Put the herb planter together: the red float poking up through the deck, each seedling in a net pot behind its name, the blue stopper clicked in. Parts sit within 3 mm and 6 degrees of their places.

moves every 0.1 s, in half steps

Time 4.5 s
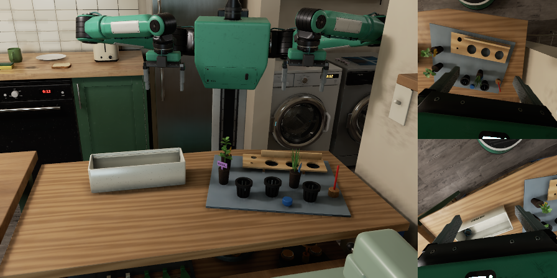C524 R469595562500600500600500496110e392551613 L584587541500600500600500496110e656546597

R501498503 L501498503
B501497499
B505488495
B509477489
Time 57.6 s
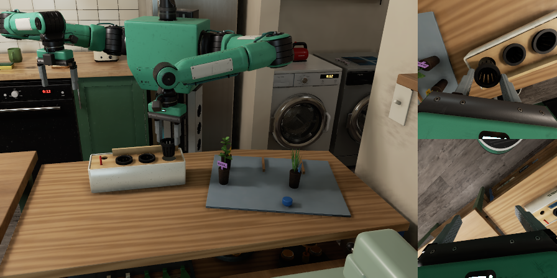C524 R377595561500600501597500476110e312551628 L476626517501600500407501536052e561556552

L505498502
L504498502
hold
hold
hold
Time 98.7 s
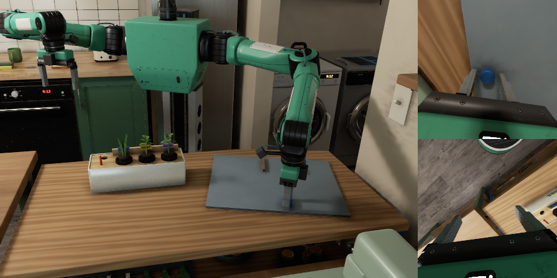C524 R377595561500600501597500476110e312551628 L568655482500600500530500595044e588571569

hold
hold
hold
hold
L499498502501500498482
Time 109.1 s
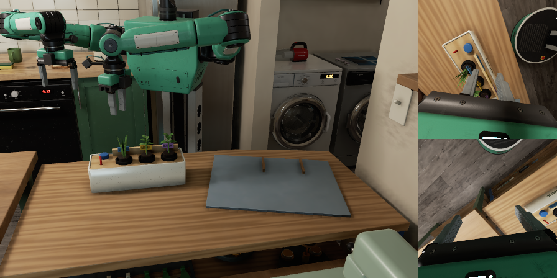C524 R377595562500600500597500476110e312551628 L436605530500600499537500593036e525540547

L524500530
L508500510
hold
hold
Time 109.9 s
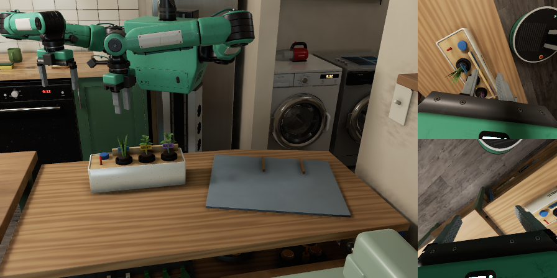C524 R377595562500600501597500476110e312551628 L438605532501600500537500593036e528539548

hold
hold
hold
hold
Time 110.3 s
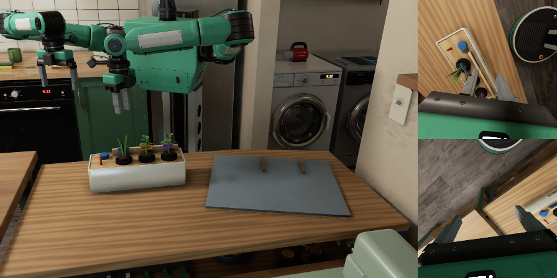C524 R377595561500600501597500476110e312551628 L438605532501600500537500593036e528539548

done
